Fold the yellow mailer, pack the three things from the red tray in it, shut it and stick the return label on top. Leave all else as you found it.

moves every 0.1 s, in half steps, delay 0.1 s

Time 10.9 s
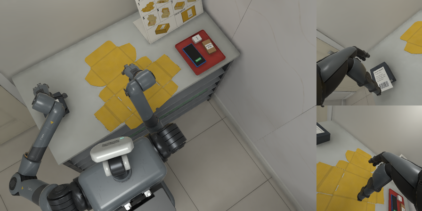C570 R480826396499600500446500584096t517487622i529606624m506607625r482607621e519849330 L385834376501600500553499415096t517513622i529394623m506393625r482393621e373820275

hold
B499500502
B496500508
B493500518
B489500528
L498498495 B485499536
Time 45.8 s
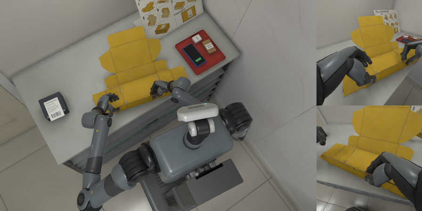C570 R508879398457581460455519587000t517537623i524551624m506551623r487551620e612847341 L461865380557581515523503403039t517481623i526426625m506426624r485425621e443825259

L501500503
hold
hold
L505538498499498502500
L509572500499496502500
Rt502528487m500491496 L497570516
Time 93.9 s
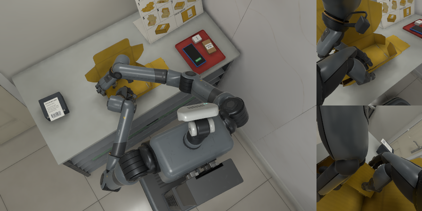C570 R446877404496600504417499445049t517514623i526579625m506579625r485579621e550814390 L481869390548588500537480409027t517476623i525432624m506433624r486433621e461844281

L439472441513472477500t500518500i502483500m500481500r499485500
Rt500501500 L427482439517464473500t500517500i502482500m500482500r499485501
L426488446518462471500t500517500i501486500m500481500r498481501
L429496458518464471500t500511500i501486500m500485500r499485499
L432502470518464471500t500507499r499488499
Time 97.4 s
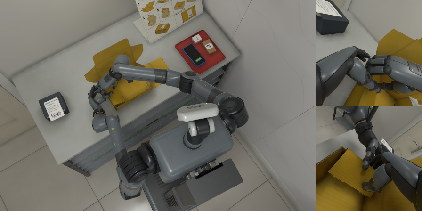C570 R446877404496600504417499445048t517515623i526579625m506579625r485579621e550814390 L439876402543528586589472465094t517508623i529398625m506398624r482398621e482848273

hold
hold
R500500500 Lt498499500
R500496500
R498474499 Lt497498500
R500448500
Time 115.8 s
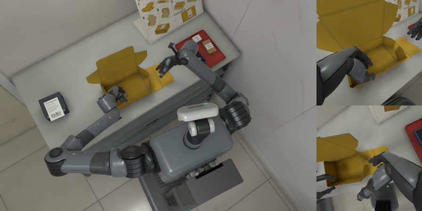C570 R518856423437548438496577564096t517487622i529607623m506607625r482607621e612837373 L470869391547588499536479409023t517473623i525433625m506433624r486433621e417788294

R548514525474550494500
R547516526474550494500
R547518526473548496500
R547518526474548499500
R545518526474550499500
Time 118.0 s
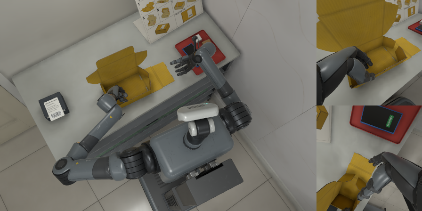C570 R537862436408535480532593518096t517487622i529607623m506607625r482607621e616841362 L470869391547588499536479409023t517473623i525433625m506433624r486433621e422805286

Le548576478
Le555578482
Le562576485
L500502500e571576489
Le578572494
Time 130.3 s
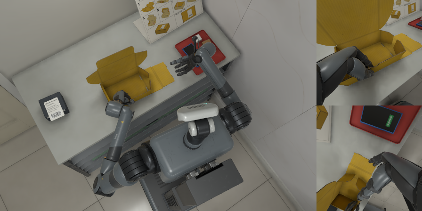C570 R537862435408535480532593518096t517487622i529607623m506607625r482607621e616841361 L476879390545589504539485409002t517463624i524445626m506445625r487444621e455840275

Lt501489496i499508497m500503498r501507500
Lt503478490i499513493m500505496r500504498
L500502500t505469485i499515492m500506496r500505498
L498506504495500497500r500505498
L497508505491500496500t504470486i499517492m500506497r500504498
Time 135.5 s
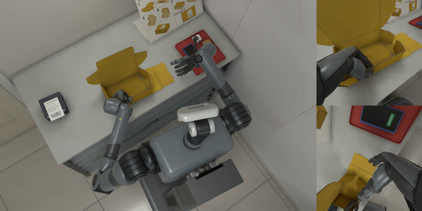C570 R538864436407530479527595516096t517487622i529607623m506607625r482607621e615842361 L475879391549587499538478410000t517462623i524448625m506447624r487449621e453840278

R516564508488498521500 L480456510488498474500
R494548499493500514500 L485468508490500480500
R463522494 L494484504496500489500r500503498
R443506489
R437498488
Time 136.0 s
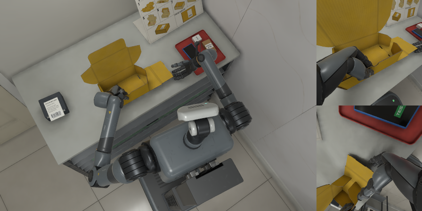C570 R535875436404515476513599509096t517487622i529607623m506607625r482607621e612843359 L473871392562578493534466412000t517461623i524447625m506448624r487450620e449838284

R438500486
R441500490500500500500
R455500492499500502500 L505512498502500505500t504471486i498519491r500502499
R478500496498500504500i500499500 L511530494507500514500
R492500498498500504500 L518542491510502522500
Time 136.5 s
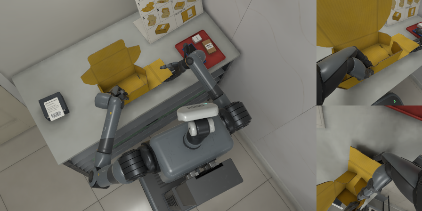C570 R521875433404515476513599508096t517487622i529607623m506607625r482607621e605845360 L473873392559580495535468412000t517461623i524447625m506447624r487450620e450838283

R496498498498500504500 L520544490510502525500
R498498499498500504500 L515534492509502518500
R499500502
L501508498499500502500
Rr500499500
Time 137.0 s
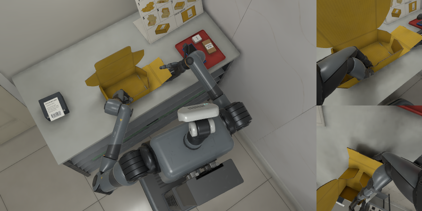C570 R520875433404512476510599507096t517487622i529606623m506607625r482608621e604845360 L476880391547588501538481409000t517461623i524447625m506447624r487449620e454840278

L501508498
hold
Ri500499500
hold
Ri500498501
Ri500498501r500498500
Ri500496501
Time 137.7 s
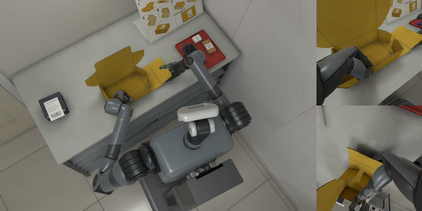C570 R520875433404512476510599507096t517487622i529605623m506607625r482608621e604845360 L476880391546589501538481410000t517461623i524447625m506447624r487449620e454840278

Ri500496501
Ri500495501
hold
Ri499495502
Ri499494502
Ri499493502
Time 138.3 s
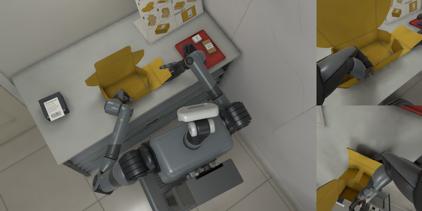C570 R520875433404512476511599507096t517487622i529602624m506607625r482607621e604845360 L476880391546589501538481410000t517461623i524447625m506447624r487449620e454840278

Rr500500501
Rr500501500
hold
Lr500502499
hold
hold
hold
hold
hold
hold
hold
Ri500496501
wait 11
Ri500497501 Li498520491r500501500
Ri500497500
hold
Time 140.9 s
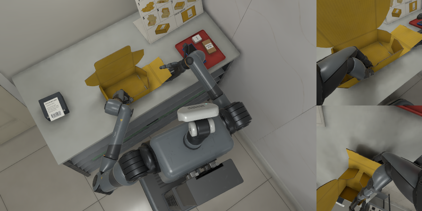C570 R520875433404512476511599507096t517487622i528600625m506607625r482607621e604845360 L476880390546589501538481410000t517461623i524447625m506447624r487448620e454840278

hold
Ri499494502
hold
Ri499493502
Ri500495501
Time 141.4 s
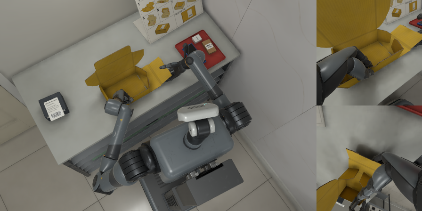C570 R520875433404512476511599507096t517487622i528599625m506607625r482607621e604845360 L476880390546589501539481410000t517461623i524447625m506447624r487448621e454840278

Ri500497500
hold
hold
Ri499495502
Ri499494502 Li498520490m500503500r500502499
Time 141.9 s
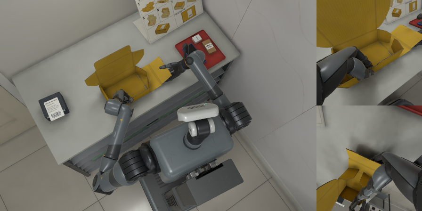C570 R520875433404512476511599507096t517487622i528600625m506607625r482607621e604845360 L476880390546589501539481410000t517461623i524447625m506447624r487448621e454840278

Ri499494501
Ri500496500
Ri500498500
Ri500499500
Ri500498501
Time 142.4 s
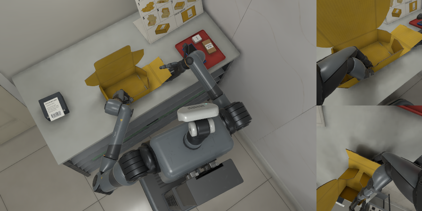C570 R520875433404512476511599507096t517487622i528599625m506607625r482607621e604845360 L476880390546589501539481410000t517461623i524447625m506447625r487449620e454840278

Ri500497501
Ri500495501
hold
hold
Ri499493502
hold
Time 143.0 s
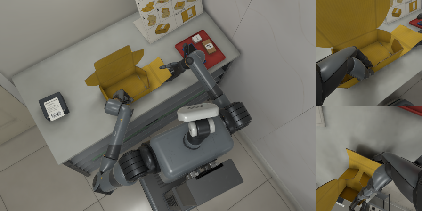C570 R520875433404512476511599507096t517487622i528599625m506607625r482607621e604845360 L476880390546589501538481410000t517461623i524447625m506447625r487449620e454840278

hold
Ri500496501
Ri500497500
Ri500498500
Ri500499500
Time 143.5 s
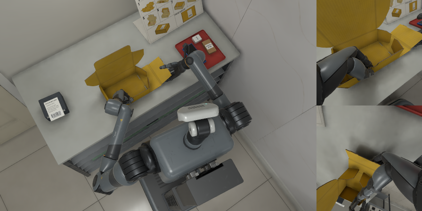C570 R520875433404512476511599507096t517487622i528598626m506607625r482607621e604845360 L476880390546589501539481410000t517461623i524447625m506447625r487449620e454840278

hold
hold
Ri500496501 Lt504470486m500503499r500501500
hold
hold
Ri500495501
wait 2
Ri500496501
hold
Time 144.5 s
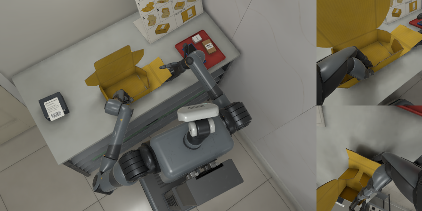C570 R520875433404512476511599507096t517487622i528599625m506607625r482607621e604845360 L476880390546589501539481410000t517462623i524447625m506447625r487448621e454840278

Lt502481493i499512495m500502499
Ri500495501 L500506500t500497499i500502499m500501500r500501500
Lt500501500i500499500m500499500r500499500
L501504498t500501500i500499500m500498500r500498500
L501502498t500501500i500498500m500497500r500497500
Ri500496501 L500498500t500502500i500497500m500497500r500496500
L493482501t500503499i500496499m500496500r500496500
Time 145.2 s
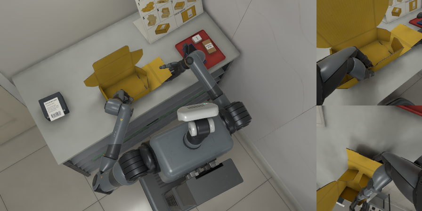C570 R520875433404512476511599507096t517487622i528596626m506607625r482607621e604845360 L476880390547588500538480410003t516465624i524445625m506445624r487446621e454840278

L474448503500504500500t500508499i501489499m500491500r499489500
Ri501508498 L472428509505510503500t500503500i500495500m500496500r500495500
Ri501511497 L494440522514524507500t500507500i501493500m500493500r499491500
L521462532521536512500t500510500i501491500m500490500r499490500
Ri501506499 L534476536523542513500t500515500i501486500m500487500r499485500
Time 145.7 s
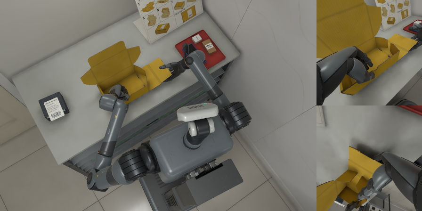C570 R520875433404512476510599507096t517487622i529602624m506607625r482607621e604845360 L473867394543590501527488405019t516472623i525436624m506436624r486436621e448837280

Ri500503499 L539484536523542513500t500517500i502483500m500486500
L541486535524542511500t500516500i501484500m500485500r499484500
L539488534524542511500t500499500i500501500m500498500r500499500
L537492535523540513500t501500500i500501500m500497500r500497500
L535496534523540513500t500504500i500496500m500494500r500495500
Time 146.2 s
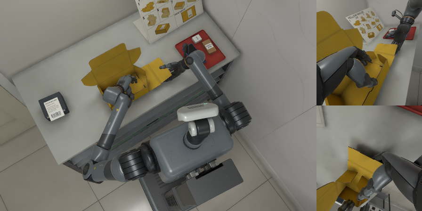C570 R520875433404512476510599507096t517487622i529606623m506607625r482607621e604845360 L483863403534594505488510401052t516488623i527419625m506420625r484419621e444834289

L532502535524540511500t500513500i501487500m500487500r499487500
L528508535524540511500t500517500i501485500m500484500r499485500
L526514534524542511500i501488500m500488500r499488500
L524516533524542511500r499493500
L524516533524540511500
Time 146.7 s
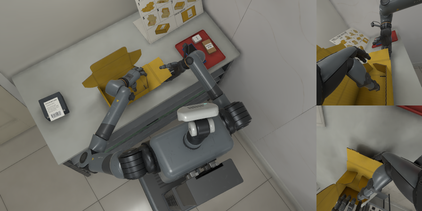C570 R520875433404512476511599507096t517487622i529606623m506607625r482607621e604845360 L491865413527595515451526417086t517505624i528403625m506402625r483403621e440830300

L523516535525540514500
L523518535525542514500
L521514530520536509500
L512506517511518505500
hold
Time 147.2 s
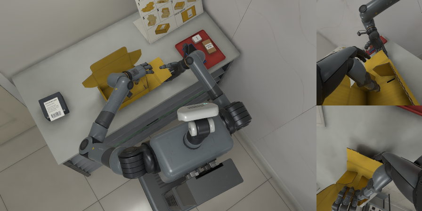C570 R520875433404512476511599507096t517487622i529606623m506607625r482607621e604845360 L497870422524594525424534445088t517506623i528402625m506401625r483402621e440826313

L499500497
L499500497500500500500
hold
Ri500499501
hold
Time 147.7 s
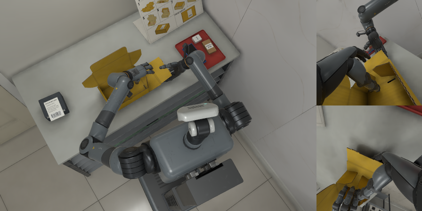C570 R520875433404512476510599507096t517487622i529606623m506607625r482607621e604845360 L497870422524594525423534446088t517506623i528402625m506401625r483402621e440826314

Ri500500501
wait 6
Ri500502499
hold
hold
hold
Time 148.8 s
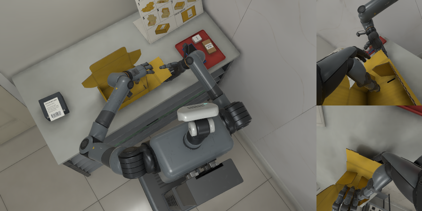C570 R520875433404512476510599507096t517487622i529604624m506607625r482607621e604845360 L497870422524594525423534446088t517506623i528402625m506401625r483402621e440826314

Ri500504498
Ri501505498
hold
Ri501505498
Ri500505498
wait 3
Ri500501500
Ri500499500
Ri500498501
hold
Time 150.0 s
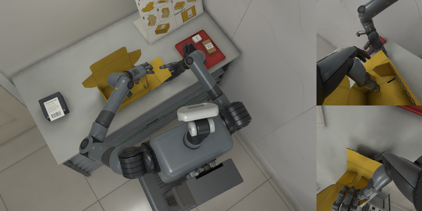C570 R520875433404512476510599507096t517487622i529608623m506607625r482607621e604845360 L497870422524594525423534446088t517506623i528402625m506401625r483402621e440826314

hold
hold
hold
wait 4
L495530497
L490560493
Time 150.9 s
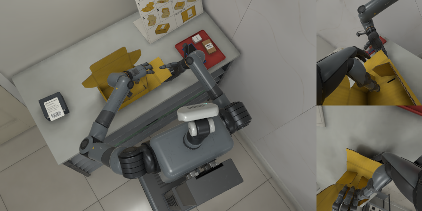C570 R520875433404512476510599507096t517487622i529606623m506607625r482607621e604845360 L497870422524594525423534446088t517506623i528402625m506401625r483402621e440826314

L487566490
L485556489
L486550491
L488542492t500497500i500502500m500503500r500502500
L490526493t500495500i500505500m500505500r500504500
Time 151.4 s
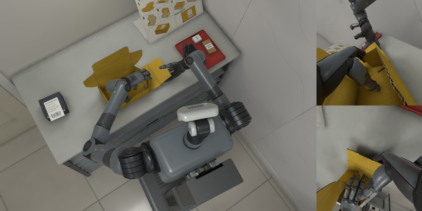C570 R520875433404512476510599507096t517487622i529606623m506607625r482607621e604845360 L493886420524594525423534446088t517506624i528402625m506401625r483401621e443830312

L492518494t500495500r500499500
L493518497499502497500t500495500i500499500m500505500r500498500
L493518497t500494500m500505500
L493518497t500494500m500505500
L494518495t500494500m500505500
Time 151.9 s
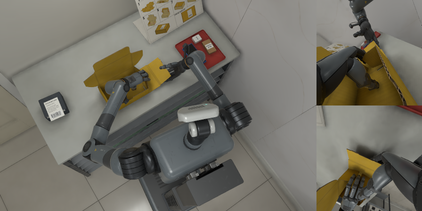C570 R520875433404512476510599507096t517487622i529606623m506607625r482607621e604845360 L491886419523594524423533446075t517498623i528403625m506409625r483401621e443829312

L495518496t499494500m500505500
L495518496t500494501i500503501m500501500
L495518496t500483500i499510501m500503499r500502500
L497518496t501473497i499517501m500505499r500504501
L497518496t501472496i499516501m500506499r500505501
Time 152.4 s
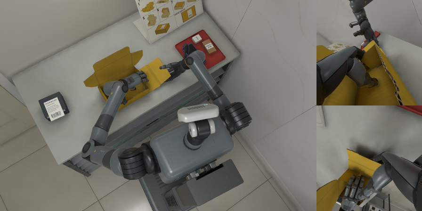C570 R520875433404512476510599507096t517487622i529606623m506607625r482607621e604845360 L489887417523594524423533446059t517487624i528408626m506414624r483401621e442829311

L496512498t502476494i499515499m500511499
R492498503500498500500 L496504498t501483495i499515497m500513499r500503500
R485496504500496500500 L495502496i499514497m500515499
R481498507499496497500 L494502495t498521506i500502500m500503502r502521499
R481498507499496497500 L493502497t498520506i500496501m500498502r500500499
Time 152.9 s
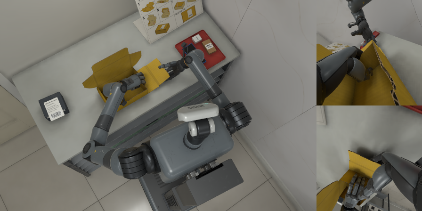C570 R518875434404512474510599507096t517487622i529606623m506607625r482607621e603845362 L489889417524594525423534446008t519457618i526432623m506432623r483407622e442830310

R481498507500494500500 L495504497t498519505i500498501m500498501r501516500
R481498507500494500500 L494506495t499511502r501514499
R482500509501496498500 L494510495t499512502r501511499
R483500508501496498500 L494510495t499513502r501509499
R487500505 Lt499514502r500505499
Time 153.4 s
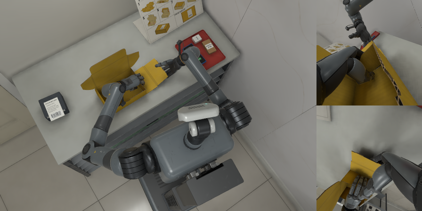C570 R514875436406513470511599508096t517487622i529606623m506607625r482607621e600844367 L488889416524594525423535446024t517470622i526429625m506430624r485427621e442830309

L495512496t499515502r500503500
Lt499516502r500501500
R500500500 Lt499517502
Lt499518502r500499500
Lt499519502
Lt499520502
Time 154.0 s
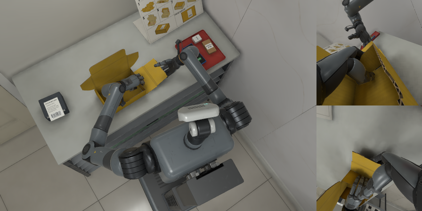C570 R513875436406513469511599508096t517487622i529606623m506607625r482607621e599843368 L488889416525594525423535446026t517472622i526429625m506430624r485430621e442830309

Lt499521502
Ri500499500 Lt499521502
Lt499522502
hold
Lt499522502
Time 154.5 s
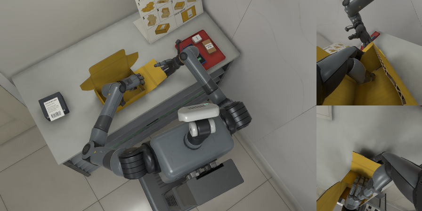C570 R513874436406513469511599508096t517487622i529605624m506607625r482607621e599843368 L488888416525594525423535446028t517474623i526429625m506430624r485429621e442830309

hold
Lt499522501
hold
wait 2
Lt499522500
Ri500498500 Lt499523500
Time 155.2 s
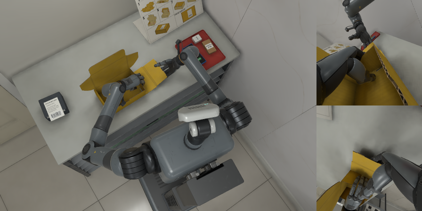C570 R513874436406513469511599508096t517487622i529606623m506607625r482607621e599843368 L488888417524594526423535446030t517476624i526429625m506430624r485429621e442830309

Ri500497501
Ri500495502
Ri499494502 Lt500521500
Ri500495501 Lt500509501i500501500
Lt500498500i500503500m500501500
